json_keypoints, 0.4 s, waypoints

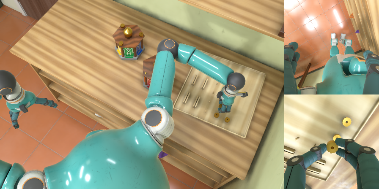R 75 -597 96, 1 0 -100, -90 43 -1, 15, tips 0 -17 146, 12 15 146, -12 16 146. L 300 146 376, 0 0 -100, 0 -100 0, 126, tips 0 75 145, 12 -74 147, -12 -74 147. Base. Camera -225 -51 1257, 41 -19 -89, -47 -88 -3
{"right": {"points": [73.8, -596.9, 215.8, 90.6, -604.7, 95.9, 58.6, -589.3, 95.7], "thumb": [0.0, -17.4, 145.6], "index": [11.5, 14.8, 146.2], "middle": [-11.5, 15.6, 146.4]}, "left": {"points": [300.2, 145.7, 495.9, 300.5, 72.6, 375.9, 300.4, 218.7, 375.9], "thumb": [0.0, 75.1, 145.4], "index": [11.5, -74.1, 146.5], "middle": [-11.5, -74.1, 146.5]}, "base": [0.0, 0.0, 0.000]}

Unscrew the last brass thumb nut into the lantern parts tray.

{"right": {"points": [-13.1, -640.2, 181.5, -4.6, -647.5, 61.5, -21.9, -636.0, 61.4], "thumb": [0.0, -5.1, 140.6], "index": [11.5, 6.1, 143.4], "middle": [-11.5, 6.6, 143.4]}, "left": {"points": [300.3, 145.9, 496.0, 300.5, 73.0, 375.9, 300.5, 219.1, 376.1]}, "base": [-0.1, 0.0, 0.000]}
